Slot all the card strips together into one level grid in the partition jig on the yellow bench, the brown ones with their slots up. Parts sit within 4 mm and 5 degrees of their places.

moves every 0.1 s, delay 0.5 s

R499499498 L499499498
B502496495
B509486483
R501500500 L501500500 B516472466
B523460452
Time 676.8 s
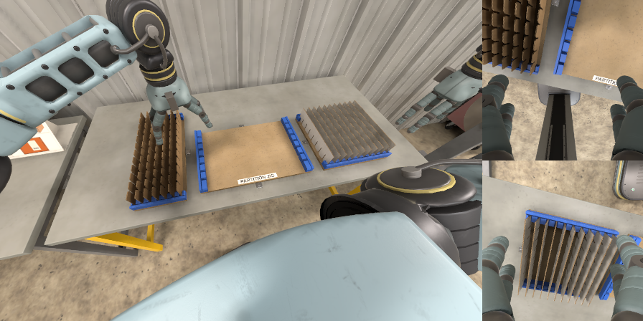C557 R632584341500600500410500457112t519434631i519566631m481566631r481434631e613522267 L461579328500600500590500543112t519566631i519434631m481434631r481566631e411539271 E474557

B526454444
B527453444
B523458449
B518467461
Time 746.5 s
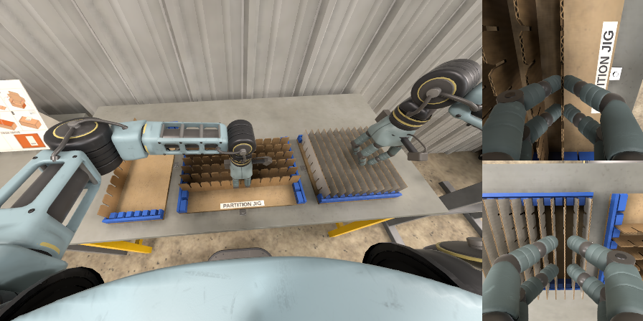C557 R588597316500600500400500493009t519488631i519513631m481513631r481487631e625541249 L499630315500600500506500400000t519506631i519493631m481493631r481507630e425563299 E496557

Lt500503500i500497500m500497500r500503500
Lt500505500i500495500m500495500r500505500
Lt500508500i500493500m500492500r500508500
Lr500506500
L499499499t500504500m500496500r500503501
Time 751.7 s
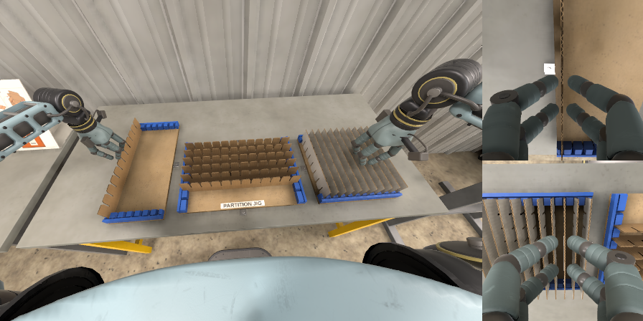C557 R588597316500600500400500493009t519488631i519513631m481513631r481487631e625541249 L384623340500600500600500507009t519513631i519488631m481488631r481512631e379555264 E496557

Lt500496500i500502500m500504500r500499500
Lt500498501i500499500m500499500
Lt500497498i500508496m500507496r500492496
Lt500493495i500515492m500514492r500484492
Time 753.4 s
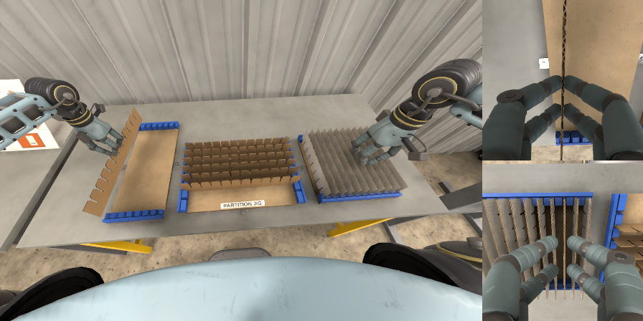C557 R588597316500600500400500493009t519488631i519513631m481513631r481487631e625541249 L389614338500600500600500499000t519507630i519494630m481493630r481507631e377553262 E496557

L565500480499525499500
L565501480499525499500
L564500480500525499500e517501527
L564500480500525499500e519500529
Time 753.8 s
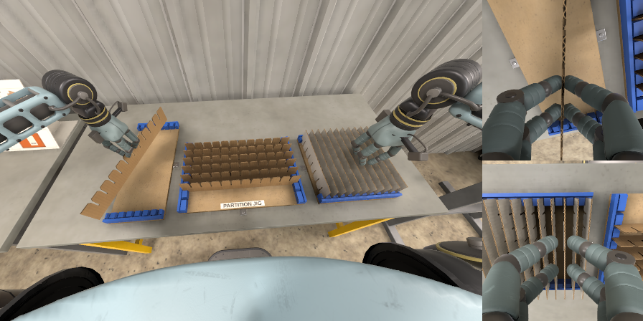C557 R588597316500600500400500493009t519488631i519513631m481513631r481487631e625541249 L409609332499600501596501473000t519507630i519494630m481493630r481507631e377551262 E496557

L564500481500525499500e525499533
L564500480499525499500
L564499481499525499500
L564500480500524499500
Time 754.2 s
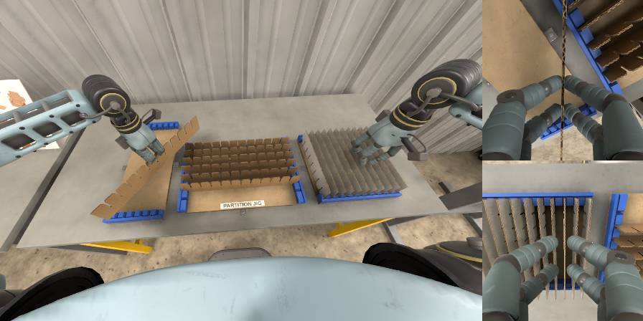C557 R588597316500600500400500493009t519488631i519513631m481513631r481487631e625541249 L431609326499600500584501446000t519507630i519494630m481493630r481507631e381552269 E496557

L563500481500524499500
L563500480500524499500
L562500481500525499500
L560501481500524499500
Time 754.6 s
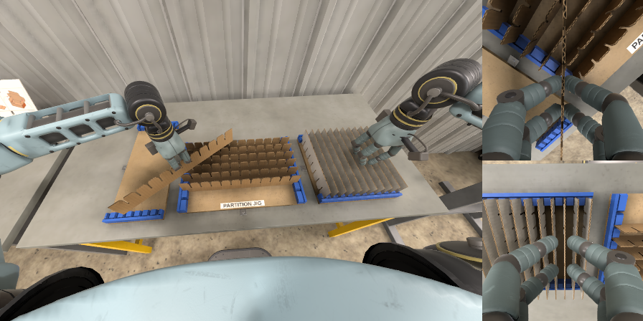C557 R588597316500600500400500493009t519488631i519513631m481513631r481487631e625541249 L454609319499600500564501423000t519507630i519494630m481493630r481507631e388552280 E496557

L554508483500521499500
L545516486500517499500
L531524490500512499500
L517528494500507499500
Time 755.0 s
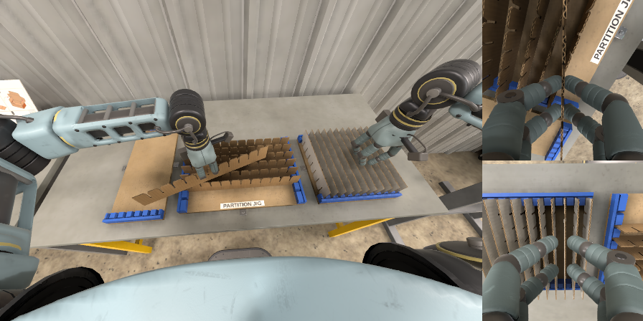C557 R588597316500600500400500493009t519488631i519513631m481513631r481487631e625541249 L476609312499600500539500408000t519507630i519494630m481493630r481507631e403553291 E496557

L507525497
L501519498
hold
L499504499
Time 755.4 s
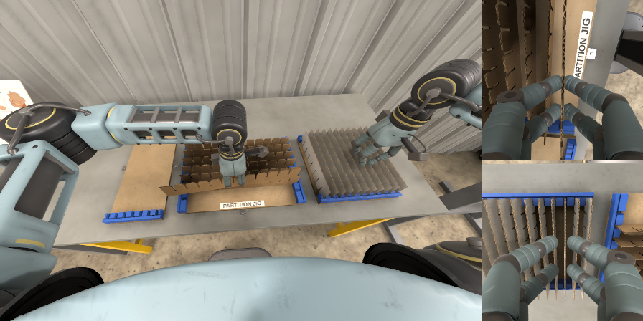C557 R588597316500600500400500493009t519488631i519513631m481513631r481487631e625541249 L495612307499600500514500401000t519507630i519494630m481493630r481507631e419555299 E496557

hold
hold
L499500499500501500500
hold
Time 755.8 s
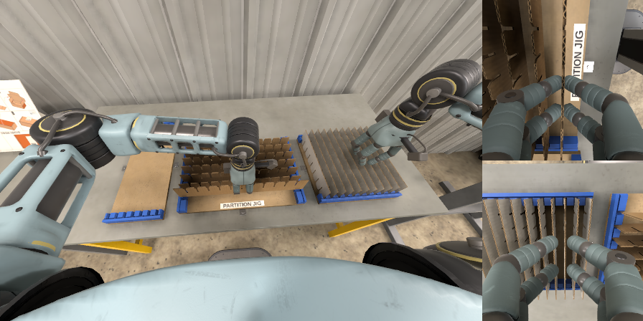C557 R588597316500600500400500493009t519488631i519513631m481513631r481487631e625541249 L500620305499600500507500400000t519507630i519494630m481493630r481507631e424559300 E496557

hold
L499500500500499500500
L500501501500498500500
L500504501
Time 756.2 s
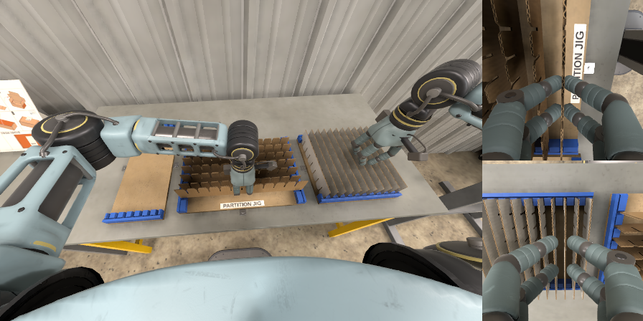C557 R588597316500600500400500493009t519488631i519513631m481513631r481487631e625541249 L500622305500600500507500400000t519507630i519494630m481493630r481507631e424559300 E496557

L500506501
L499509500
L499511499
L499513498
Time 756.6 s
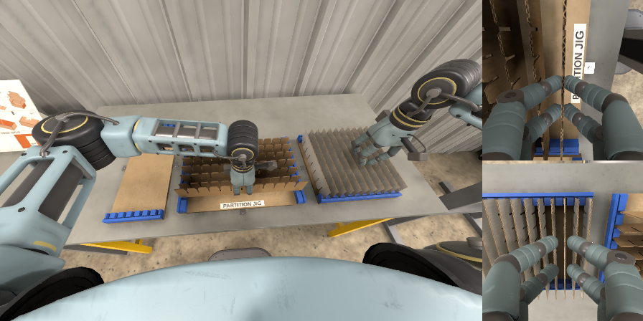C557 R588597316500600500400500493009t519488631i519513631m481513631r481487631e625541249 L500622305500600500507500400000t519507630i519494630m481493630r481507631e424560300 E496557

L499514499
L499514499
L500512499
L501508499
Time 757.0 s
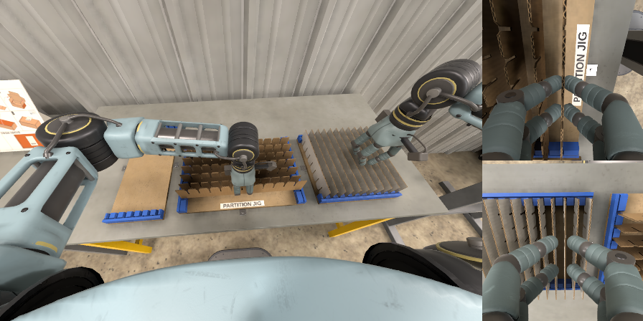C557 R588597316500600500400500493009t519488631i519513631m481513631r481487631e625541249 L500624306499600500508500400000t519507630i519494630m481493630r481507631e425560300 E496557

hold
L501508500
hold
hold
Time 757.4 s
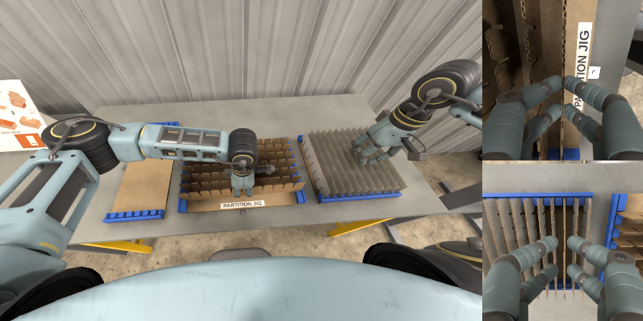C557 R588597316500600500400500493009t519488631i519513631m481513631r481487631e625541249 L500628306500600500508500400000t519507630i519494630m481493630r481507631e425563299 E496557

L501502499
L501497499
L501489500
L501481499
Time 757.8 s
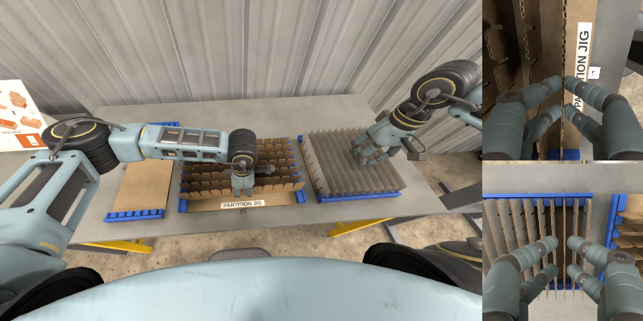C557 R588597317500600500400500493009t519488631i519513631m481513631r481487631e625542250 L500629307500600500508500400000t519507630i519494630m481493630r481507631e425563300 E496557

L500480498
L499484498
L499491499
hold
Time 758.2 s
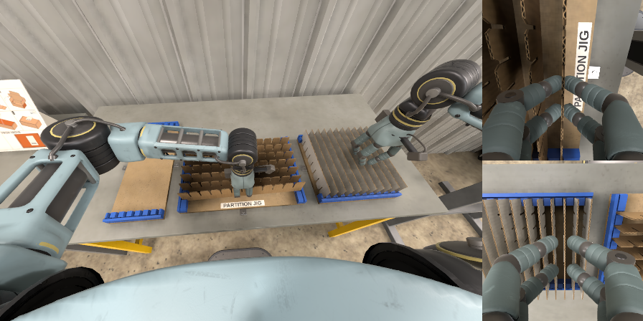C557 R588597317500600500400500493009t519488631i519513631m481513631r481487631e625542250 L500628306500600500508500400000t519507630i519494630m481493630r481507631e425563299 E496557

hold
L499499499
hold
hold
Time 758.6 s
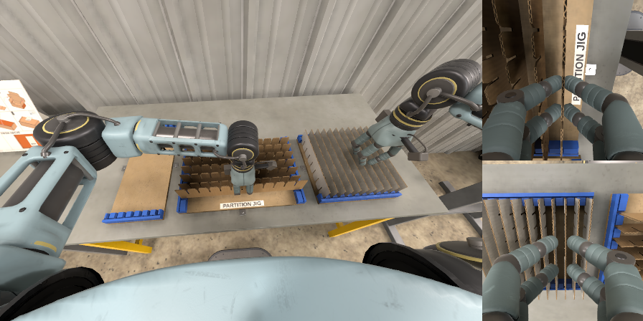C557 R588597316500600500400500493009t519488631i519513631m481513631r481487631e625541249 L500622306500600500508500400000t519507630i519494630m481493630r481507631e424560300 E496557

L498501498
L497502498
L498504498
L498506499
L499509499
